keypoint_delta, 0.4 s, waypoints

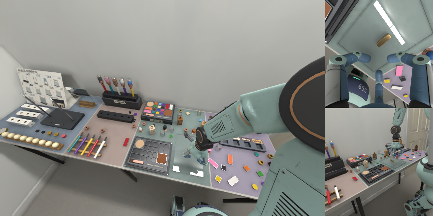R 179 643 202, -1 100 0, 99 1 14, 42, tips 0 -29 133, 25 15 132, -25 15 133. Base. Camera 713, 0 75 66, 100 0 0

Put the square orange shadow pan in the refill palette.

R645500483496500507506499496t500500500i500499500m500500500 B500500500
